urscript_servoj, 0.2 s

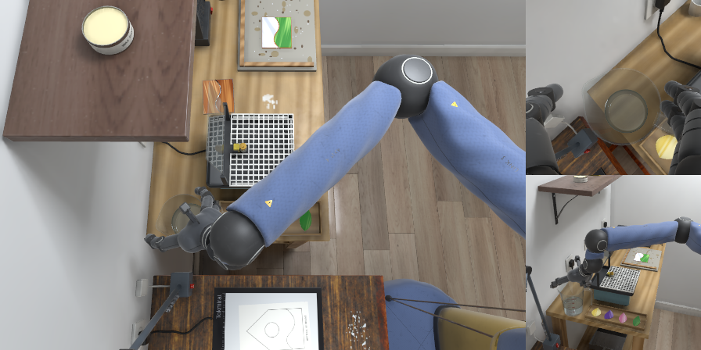R joints 89 54 -86 102 -83 -41 -87, 915 -456 1030, 58 -33 -74, -68 -69 -23, 142, tips 0 -83 176, 15 81 178, -15 82 178. Torso joints 692. Camera 710 -336 1900, 0 -25 -97, -100 0 0
servoj([1.5577, 0.9394, -1.4958, 1.7749, -1.4409, -0.7158, -1.5129])
rq_move(18)
set_thumb([0.000, -0.083, 0.176])
set_index([0.015, 0.081, 0.178])
set_middle([-0.015, 0.082, 0.178])
set_torso([0.692])

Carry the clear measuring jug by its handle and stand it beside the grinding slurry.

servoj([1.5570, 0.9392, -1.4951, 1.7742, -1.4385, -0.7162, -1.5102])
rq_move(22)
set_thumb([0.000, -0.081, 0.176])
set_index([0.015, 0.079, 0.178])
set_middle([-0.015, 0.078, 0.178])
